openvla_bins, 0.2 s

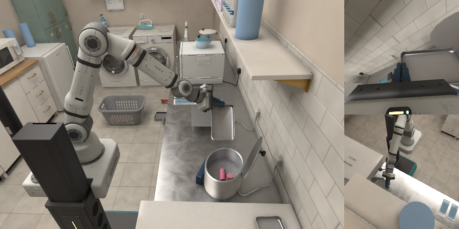R 226 -47 1024, 84 26 47, -7 92 -39, 2. Camera 918, -6 -82 -58

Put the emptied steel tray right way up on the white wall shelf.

117 95 115 102 129 129 1
